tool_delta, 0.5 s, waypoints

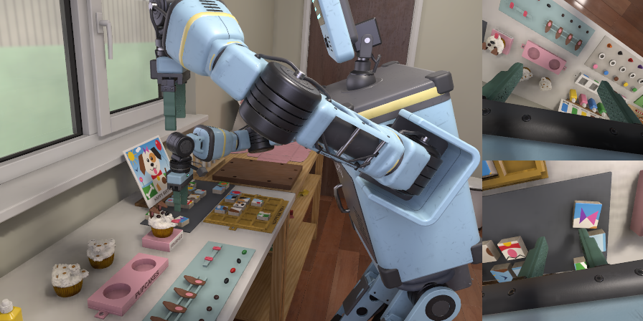R -189 554 1266, -2 100 1, -25 1 -97, 46. L -128 168 816, 0 100 0, -1 0 -100, 110. Base. Camera 605, 1 30 95, 100 -2 0

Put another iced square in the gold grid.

R411524506500495498500 L500500500
